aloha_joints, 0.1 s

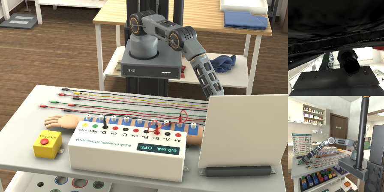R joints -39 77 55 87 39 63, 528 526 24, 4 84 -54, -100 5 1, 18. Torso joints 518. Base. Camera 1871 183 1035, -83 -8 -54, -10 99 0
[-0.673, 1.338, 0.953, 1.514, 0.689, 1.106, 0.19, 0.518, 0.000, 0.000, 0.000]

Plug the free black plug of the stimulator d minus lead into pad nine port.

[-0.674, 1.347, 0.945, 1.519, 0.688, 1.101, 0.00, 0.518, 0.000, 0.000, 0.000]
